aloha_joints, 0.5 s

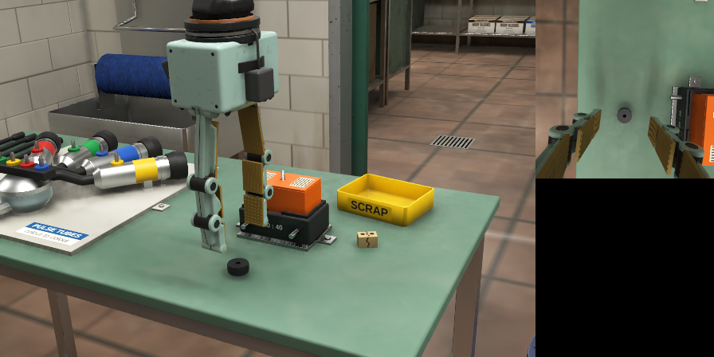R joints 33 62 58 0 61 -117, 886 -557 79, -1 0 -100, -99 10 1, 80. Torso joints 163. Camera 1541 -139 424, -82 -46 -35, -47 88 -4
[0.575, 1.074, 1.016, -0.007, 1.057, -2.037, 0.45, 0.163]

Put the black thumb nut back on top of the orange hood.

[0.577, 1.087, 1.024, -0.004, 1.033, -2.182, 0.24, 0.163]
